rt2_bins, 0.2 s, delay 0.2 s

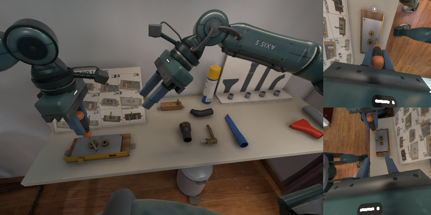R 398 -53 224, 0 69 -72, 100 0 0, 43. L 397 123 165, 0 0 -100, -98 18 0, 25. Base. Head -14 41. Camera 110 -21 442, 73 -19 -66, -25 -97 0

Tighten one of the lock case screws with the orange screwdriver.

0 128 128 128 128 128 128 156 129 128 128 128 128 48 255 128 128 128 128 128
